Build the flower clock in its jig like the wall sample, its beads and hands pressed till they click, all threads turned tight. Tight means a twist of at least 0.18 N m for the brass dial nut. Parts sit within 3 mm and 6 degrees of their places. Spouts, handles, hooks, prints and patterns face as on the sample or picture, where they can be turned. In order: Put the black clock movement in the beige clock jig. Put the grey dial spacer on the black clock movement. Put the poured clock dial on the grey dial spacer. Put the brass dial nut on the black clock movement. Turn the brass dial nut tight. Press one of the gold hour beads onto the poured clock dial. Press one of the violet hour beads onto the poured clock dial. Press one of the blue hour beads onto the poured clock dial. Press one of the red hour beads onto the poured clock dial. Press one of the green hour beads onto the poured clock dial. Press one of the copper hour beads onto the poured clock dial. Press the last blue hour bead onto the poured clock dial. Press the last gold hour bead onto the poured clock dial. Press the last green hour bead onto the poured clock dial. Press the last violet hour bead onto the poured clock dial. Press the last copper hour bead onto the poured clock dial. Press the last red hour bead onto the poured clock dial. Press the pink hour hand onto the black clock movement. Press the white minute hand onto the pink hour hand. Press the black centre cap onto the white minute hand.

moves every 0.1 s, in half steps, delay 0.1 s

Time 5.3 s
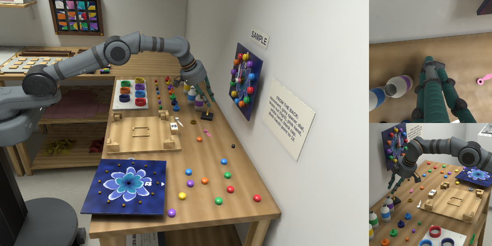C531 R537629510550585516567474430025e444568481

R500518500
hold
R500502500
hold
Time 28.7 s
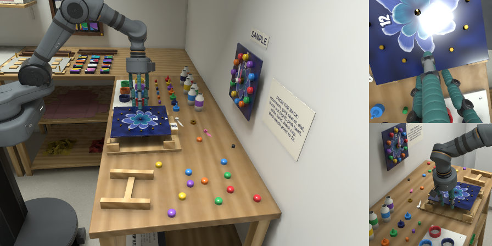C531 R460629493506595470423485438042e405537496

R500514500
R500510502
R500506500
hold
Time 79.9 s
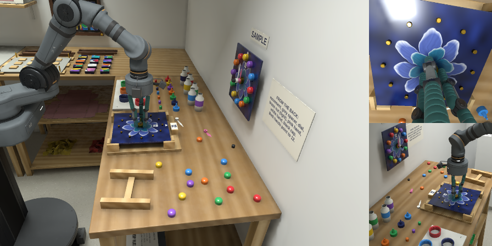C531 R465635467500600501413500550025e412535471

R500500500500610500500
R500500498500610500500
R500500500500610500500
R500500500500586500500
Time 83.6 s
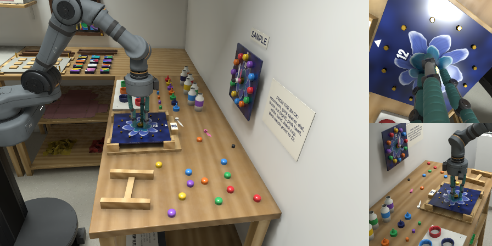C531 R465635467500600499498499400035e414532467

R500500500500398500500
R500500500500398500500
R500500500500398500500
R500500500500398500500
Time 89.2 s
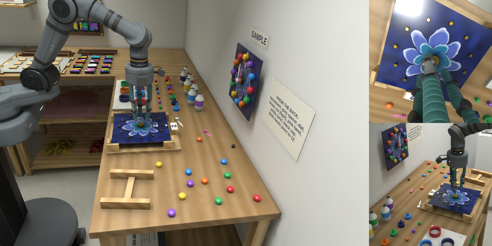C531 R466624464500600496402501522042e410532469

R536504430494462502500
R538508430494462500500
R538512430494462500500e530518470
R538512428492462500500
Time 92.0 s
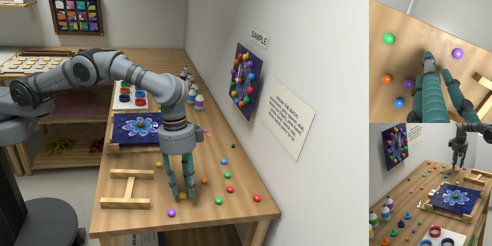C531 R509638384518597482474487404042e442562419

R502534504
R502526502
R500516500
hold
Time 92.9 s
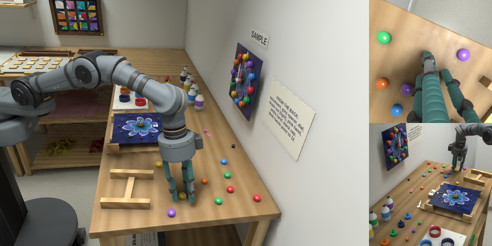C531 R510645384519597482473487404041e442563419

hold
hold
hold
R500500500500500500497
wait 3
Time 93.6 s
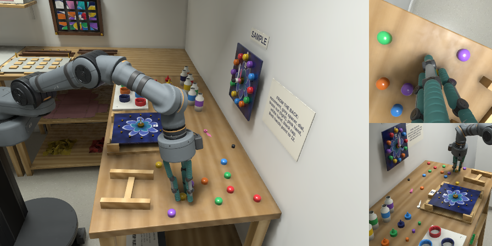C531 R510645384519597482473487404029e442564419

hold
R500482500500500500490
R498464504500500500490
R493448522500500500490
R487446547
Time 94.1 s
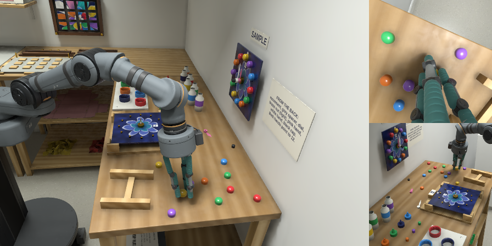C531 R509640385519597482473487404028e442562420

R481460577
R476482596
R474492604
R472492602
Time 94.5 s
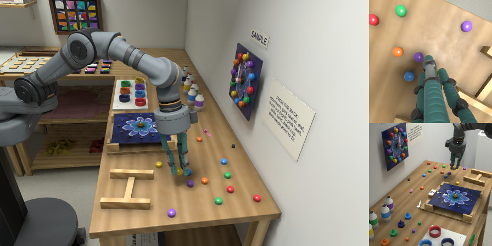C531 R505633402519596482474487404028e437551431

R472490602
R472490604
R474492604
R474492604
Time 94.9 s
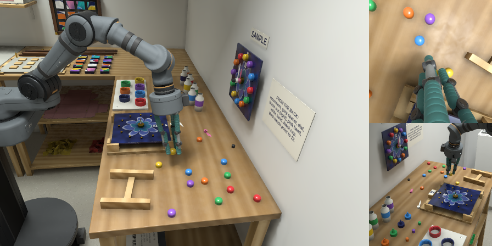C531 R499631424519596482473487404028e431543446

R474492604
R472492604
R472492604
R474492604
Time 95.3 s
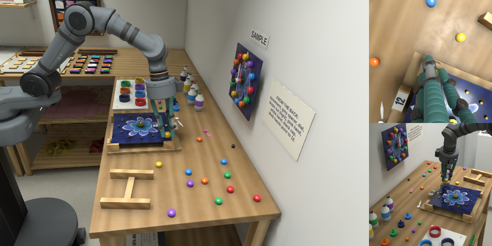C531 R493629446519596482473487404028e425538459

R476494598
R477496586
R484504559
R492510533
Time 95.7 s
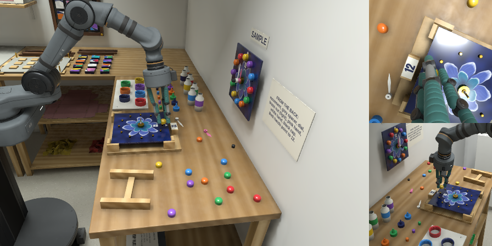C531 R489628464519596481473487405028e420536471

R499510512
R500504504
hold
R500500500
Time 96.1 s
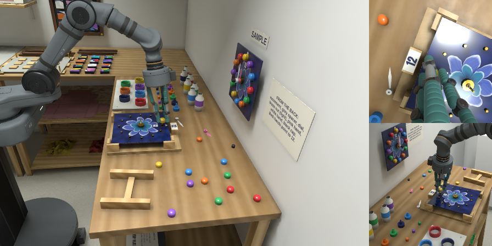C531 R488629469519597482473487404028e420537474

hold
hold
R500510500
R500520500
R502522500
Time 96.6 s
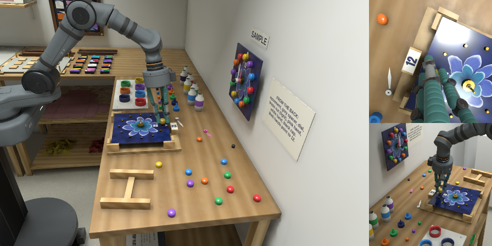C531 R488630469519597482473487404028e420537474

R502516500
hold
hold
hold
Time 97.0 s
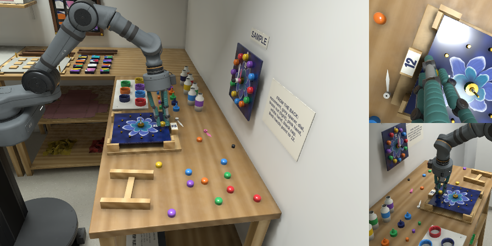C531 R488634469519597482473487404028e421538474

R500508500
R500514500
R500520500
R500526500
R500530500
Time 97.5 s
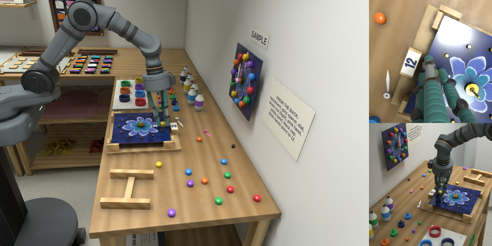C531 R488634469520596482474487404028e421538474

R500534500
hold
hold
hold
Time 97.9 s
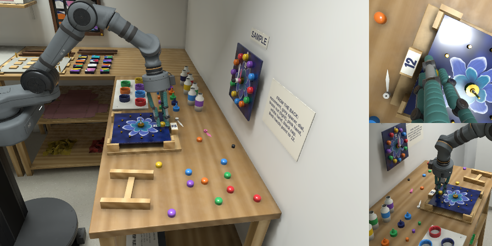C531 R488634469520596482474488404028e422538474

hold
R500520500
R500512500
R500502500
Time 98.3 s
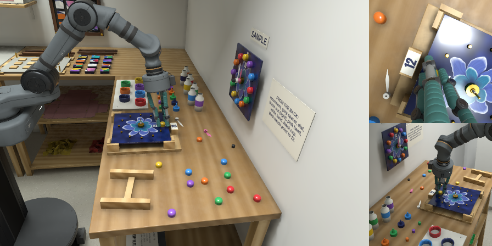C531 R488635469520596482474487404027e422538474

R500494500
R500492500
hold
hold
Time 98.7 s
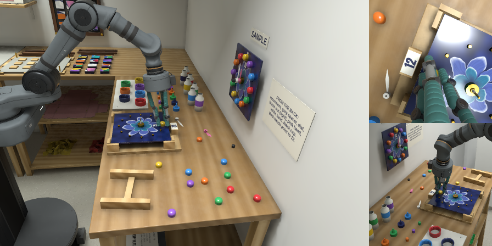C531 R488634469519597482474487404027e421538474

hold
R502502500
R502506500500500502510
hold
hold
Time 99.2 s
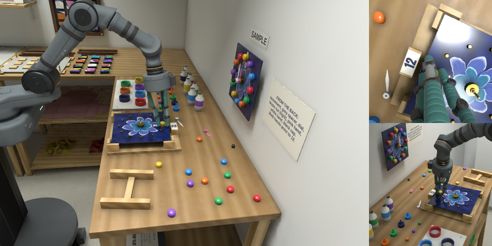C531 R488634469519597482474487404030e422538474

R498500500
R498498500
R498484500500498500500
R502468494500496500504
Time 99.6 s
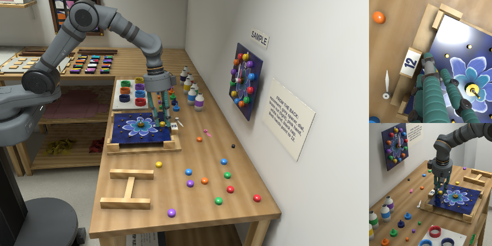C531 R488634469518597482474487404038e422538474

R514468467500490500500
R524478436500484500500
R535490414500482500500
R536498406500482500500
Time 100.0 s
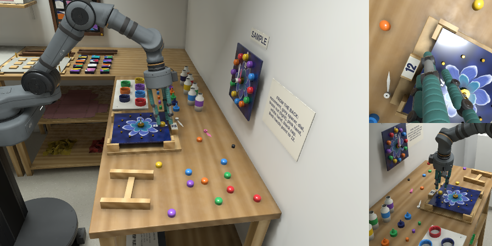C531 R490629465519597483479487403042e421537469

R538506403500482500500
R538510403500482498500
R538514403500482498500
R538514403500482498500
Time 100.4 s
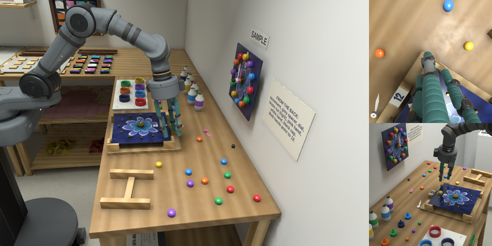C531 R499629442521597486494487401042e427539455

R538516403500482500500
R538516403500480500500
R538516403500480498500
R538516403500482498500
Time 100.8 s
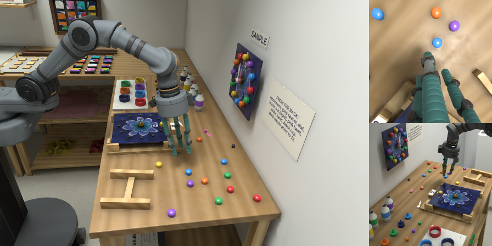C531 R507632421522597489508487401042e434546440

R535514412500484498500
R531514422500484498500
R523516448500488498500
R512516473
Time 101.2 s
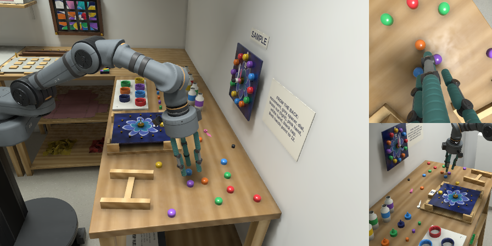C531 R514636402524597492521487403042e441557425

R505510492500498498500
R502504494
hold
hold
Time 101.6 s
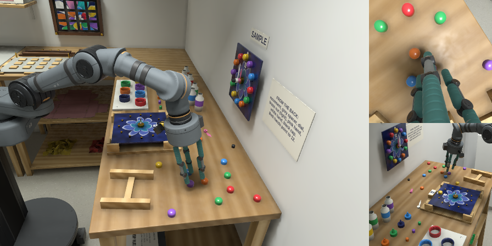C531 R516638399525597493523487404042e442561422

R502500502
hold
hold
R500514502
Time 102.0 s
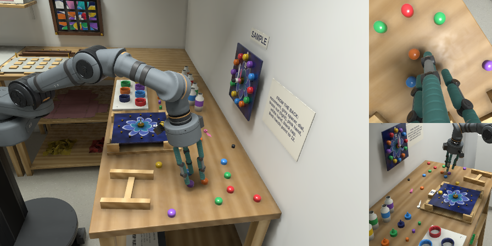C531 R516638398525597493523487404042e442561422

R502528502
R504532502
R502528502
R500518502
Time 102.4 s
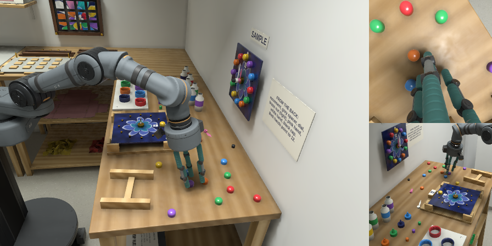C531 R517642399525597493523487404042e443562422

hold
hold
R500500500500500500485
hold
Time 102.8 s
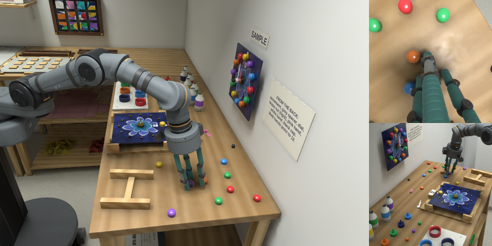C531 R517645399525597493523487404042e443563422

hold
hold
hold
hold
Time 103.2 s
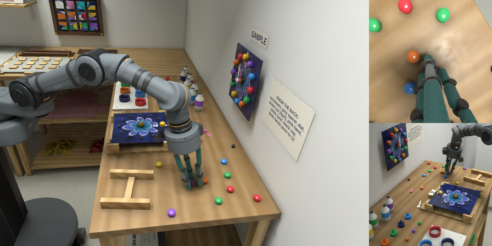C531 R517645399525597493523487404029e443563422

R500482500500500500490
R498464506500500500490
R484458531500500500490
R470462560
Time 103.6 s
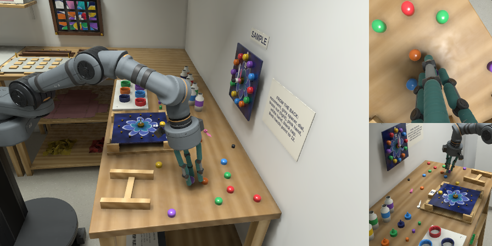C531 R517641399525597493523487404029e443562422

R461466585e464434568
R456474593
R454478595
R452478593
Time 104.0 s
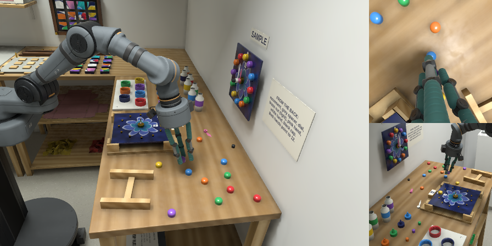C531 R508634418526596493523487404028e435548435

R452478593
R454480595
R456482595
R454486595
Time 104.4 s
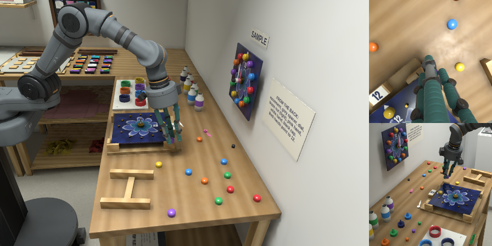C531 R497629438526596493523487404028e425538449

R456492591
R461498581
R473508554
R486514527
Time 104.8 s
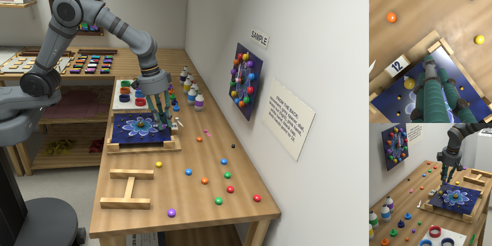C531 R489627456525596493523487404028e417533460

R495512510
R500506504
R500502502
hold
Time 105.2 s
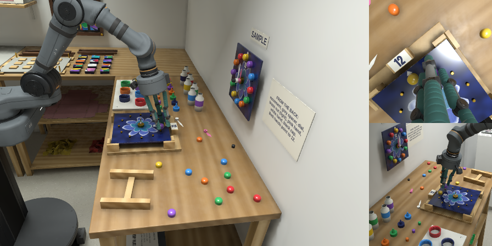C531 R487630459525597493523487404028e416533463

hold
R498510500
R498520500
R500520500
R500514500
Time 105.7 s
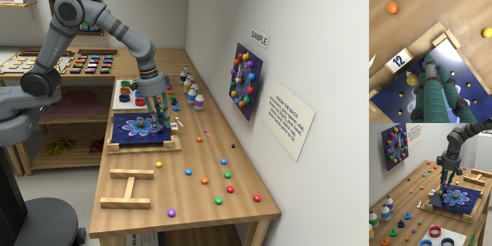C531 R487631459525597493523487404028e417533463

R500508500
hold
hold
hold
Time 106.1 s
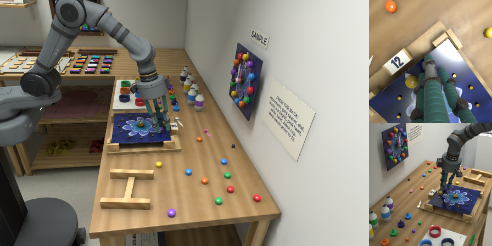C531 R487634459525597493523487404028e418534463

R500506500
R500514500
R500518500
R500524500
R500528500
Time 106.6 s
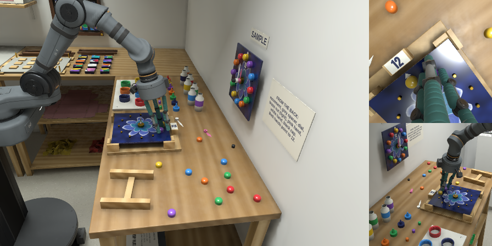C531 R487634459526596493523487404028e418534463

R500530498
hold
R500530498
hold
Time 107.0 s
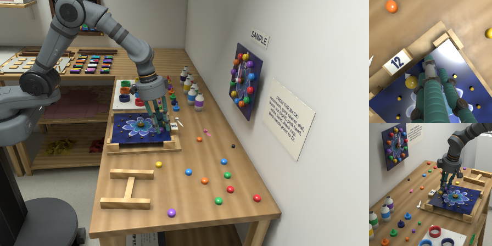C531 R487635459526596494524487404028e418534463

hold
R500520498
R500510500
R500502500
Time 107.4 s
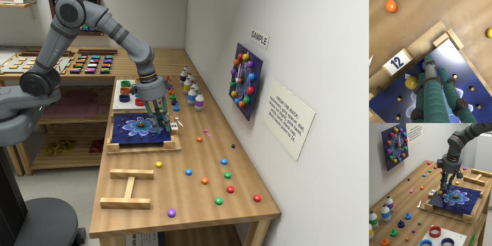C531 R487635459526596494523487404027e418534463

R500494500
R500492498
hold
hold
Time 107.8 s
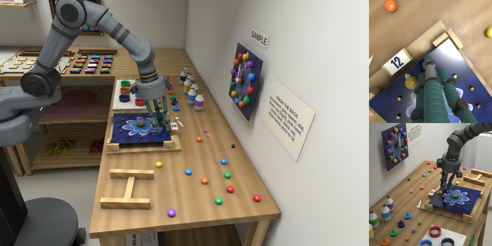C531 R487634459525597493523487404027e418534463

R500498500
hold
R500502500
R500506500500500500510
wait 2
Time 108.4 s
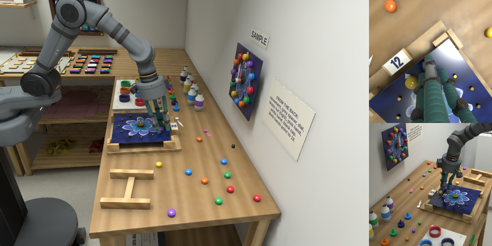C531 R487635459525597493523487404029e418534463

hold
R500500500
R500484500
R506468498498498496504
